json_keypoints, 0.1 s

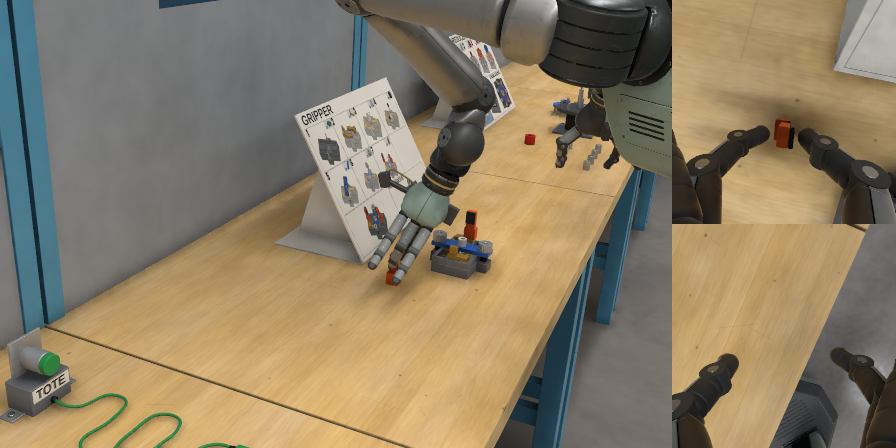R 501 -249 144, 34 -17 -92, -45 -89 0, 82, tips 0 -51 145, 23 101 131, 0 49 147, -23 103 129. L 423 256 51, 23 32 -92, 69 -72 -8, 25, tips 0 22 145, 23 -100 131, 0 -20 146, -23 -98 134. Base. Camera -632 969 619, 81 -45 -37, -47 -88 4
{"right": {"points": [460.3, -228.3, 254.8, 524.4, -203.7, 143.9, 478.3, -294.8, 144.0], "thumb": [0.0, -50.7, 145.3], "index": [23.0, 101.1, 130.6], "middle": [0.0, 49.1, 146.6], "ring": [-23.0, 102.8, 128.9]}, "left": {"points": [396.2, 218.0, 161.6, 438.8, 239.8, 49.3, 408.2, 272.2, 52.9], "thumb": [0.0, 22.1, 145.0], "index": [23.0, -100.3, 131.3], "middle": [0.0, -20.4, 146.4], "ring": [-23.0, -97.6, 133.5]}, "base": [0.0, 0.0, 0.000]}

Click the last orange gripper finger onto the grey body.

{"right": {"points": [460.3, -228.3, 254.9, 524.6, -203.4, 144.1, 478.2, -294.8, 144.1], "thumb": [0.0, -50.6, 145.2], "index": [23.0, 103.1, 128.7], "middle": [0.0, 49.4, 146.6], "ring": [-23.0, 102.7, 129.0]}, "left": {"points": [397.0, 218.9, 162.3, 437.6, 243.3, 50.4, 411.4, 270.6, 53.4], "thumb": [0.0, 17.6, 145.0], "index": [23.0, -102.9, 128.8], "middle": [0.0, -16.9, 146.4], "ring": [-23.0, -102.0, 129.4]}}
